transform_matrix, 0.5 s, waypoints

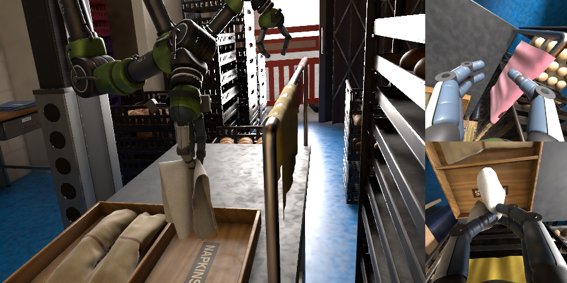R 471 -434 229, 0 1 -100, -3 100 1, 0, tips 0 -7 143, 12 8 145, -12 8 145. L 555 275 388, 9 -1 -100, 94 34 8, 40, tips 0 29 146, 12 -28 146, -12 -28 146. Base. Camera 716 -1063 470, -29 91 -29, 96 28 -8
right matrix: -0.999 -0.032 0.001 0.471 -0.032 0.999 0.008 -0.434 -0.001 0.008 -1.000 0.229; gripper: 0.000; thumb: 0.000 -0.007 0.143; index: 0.012 0.008 0.145; middle: -0.012 0.008 0.145
left matrix: -0.341 0.936 0.088 0.555 0.939 0.343 -0.008 0.275 -0.037 0.080 -0.996 0.388; gripper: 0.040; thumb: 0.000 0.029 0.146; index: 0.012 -0.028 0.146; middle: -0.012 -0.028 0.146
base: 0.000 0.000 0.000

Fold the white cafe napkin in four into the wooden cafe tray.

right matrix: -1.000 -0.032 0.000 0.476 -0.032 0.998 -0.057 -0.526 0.002 -0.057 -0.998 0.221; thumb: 0.000 -0.001 0.140; index: 0.012 0.003 0.143; middle: -0.012 0.002 0.143
left matrix: -0.339 0.937 0.089 0.555 0.940 0.341 -0.007 0.275 -0.037 0.081 -0.996 0.388
